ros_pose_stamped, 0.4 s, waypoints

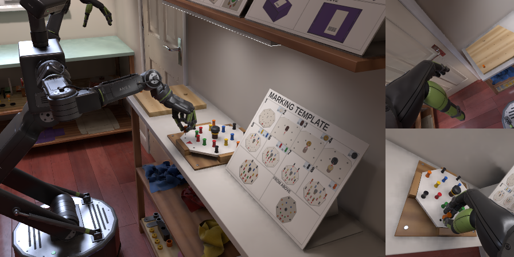R 452 -515 74, 6 -3 -100, 93 -36 7, 4, tips 15 38 124, 24 58 125, 6 55 125, -10 43 56, -22 42 51. L 287 174 343, 0 0 -100, -100 0 0, 96, tips 15 12 123, 21 -106 124, 4 -106 125, -13 -107 122, -28 -104 102. Base. Camera -25 -1737 685, 35 84 -42, 92 -38 0
right_pose: {position: {x: 0.4517, y: -0.5152, z: 0.0739}, orientation: {x: 0.824, y: 0.565, z: 0.019, w: 0.029}}
right_gripper: {position: 0.0044}
right_thumb: {thumb_x: 0.0149, thumb_y: 0.0375, thumb_z: 0.1238}
right_index: {index_x: 0.0236, index_y: 0.0585, index_z: 0.1250}
right_middle: {middle_x: 0.0058, middle_y: 0.0554, middle_z: 0.1250}
right_ring: {ring_x: -0.0103, ring_y: 0.0427, ring_z: 0.0561}
right_little: {little_x: -0.0220, little_y: 0.0419, little_z: 0.0505}
left_pose: {position: {x: 0.2868, y: 0.1743, z: 0.3433}, orientation: {x: -0.707, y: 0.707, z: 0.001, w: 0.000}}
left_gripper: {position: 0.0960}
left_thumb: {thumb_x: 0.0150, thumb_y: 0.0120, thumb_z: 0.1231}
left_index: {index_x: 0.0211, index_y: -0.1056, index_z: 0.1242}
left_middle: {middle_x: 0.0040, middle_y: -0.1062, middle_z: 0.1253}
left_ring: {ring_x: -0.0126, ring_y: -0.1069, ring_z: 0.1215}
left_little: {little_x: -0.0281, little_y: -0.1044, little_z: 0.1022}
base: {forward: 0.0000, left: 0.0000, turn_left: 0.000}

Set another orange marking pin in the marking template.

right_pose: {position: {x: 0.4497, y: -0.5170, z: 0.0615}, orientation: {x: 0.824, y: 0.565, z: 0.019, w: 0.029}}
right_gripper: {position: 0.0000}
right_thumb: {thumb_x: 0.0149, thumb_y: 0.0495, thumb_z: 0.1198}
right_index: {index_x: 0.0226, index_y: 0.0514, index_z: 0.1220}
right_middle: {middle_x: 0.0058, middle_y: 0.0494, middle_z: 0.1220}
right_ring: {ring_x: -0.0104, ring_y: 0.0430, ring_z: 0.0560}
right_little: {little_x: -0.0216, little_y: 0.0419, little_z: 0.0504}
left_pose: {position: {x: 0.2867, y: 0.1744, z: 0.3433}, orientation: {x: -0.707, y: 0.707, z: 0.001, w: 0.000}}
